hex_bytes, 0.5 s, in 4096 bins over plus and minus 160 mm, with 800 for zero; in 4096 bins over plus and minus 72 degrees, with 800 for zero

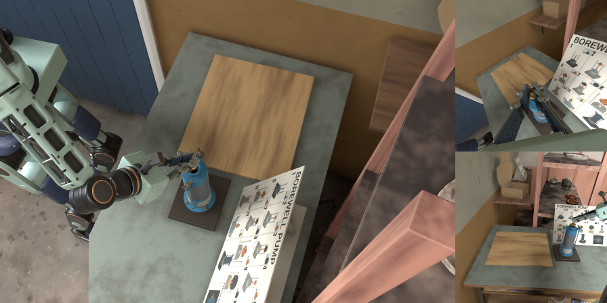R -113 972 463, 57 61 54, 69 1 -73, 11. Base. Camera 2054, -2 89 45, 100 2 0

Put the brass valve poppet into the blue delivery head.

70F80D8C57FD808804F06800800800
